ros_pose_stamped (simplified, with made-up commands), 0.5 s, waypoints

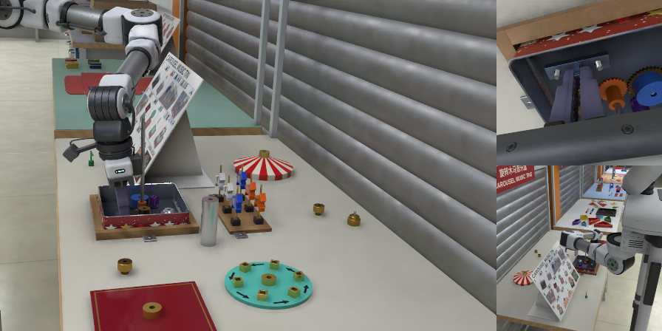R 467 -530 30, 14 1 -99, -2 100 0, 5. Base. Camera 360 -1650 509, 29 90 -31, 96 -28 7
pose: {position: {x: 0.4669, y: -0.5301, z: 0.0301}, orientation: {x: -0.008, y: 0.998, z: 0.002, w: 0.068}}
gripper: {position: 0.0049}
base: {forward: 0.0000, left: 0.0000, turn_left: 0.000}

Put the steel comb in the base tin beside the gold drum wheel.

pose: {position: {x: 0.4668, y: -0.5301, z: 0.0316}, orientation: {x: -0.008, y: 0.998, z: 0.002, w: 0.068}}
gripper: {position: 0.0199}
base: {forward: -0.0001, left: -0.0001, turn_left: 0.000}
